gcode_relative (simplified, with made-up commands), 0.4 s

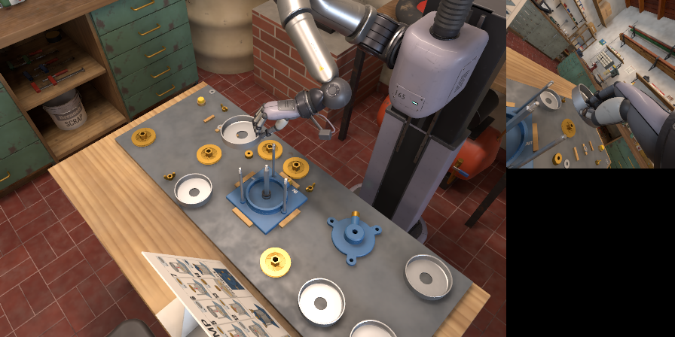R 491 -175 1069, 33 -31 -89, 66 -60 45, 0, tips 15 36 104, 17 46 105, 6 44 104, -10 45 102. Base. Camera 938 305 1755, -41 -47 -78, -73 68 -3

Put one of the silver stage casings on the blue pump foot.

G91 G1 X0.1 Y61.4 Z-11.7 A0.2 B0.2 C7.6 S0.0
M100 (thumb) -1.1 -1.0 0.0
